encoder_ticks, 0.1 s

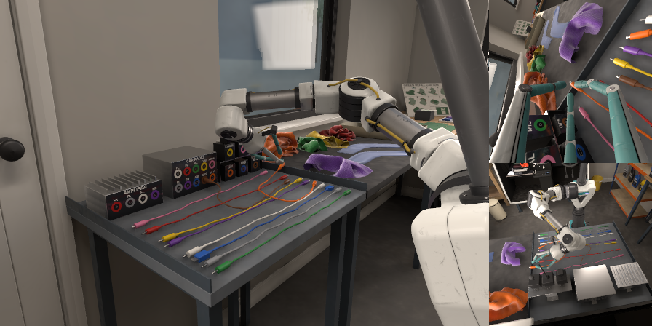R joints 140 27 -121 66 -115 113 111, 758 -414 69, 2 -86 -51, -1 51 -86, 21, tips 0 -17 199, 14 8 199, -15 9 199. Torso joints 99. Base. Camera 87 522 357, 64 -72 -26, -75 -66 0
3638,2357,670,2804,745,3329,3313,21,0,-17,199,14,8,199,-15,9,199,99,0,0,2048

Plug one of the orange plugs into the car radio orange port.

3636,2391,657,2846,721,3293,3311,21,0,-17,200,15,8,199,-15,9,199,99,0,0,2048
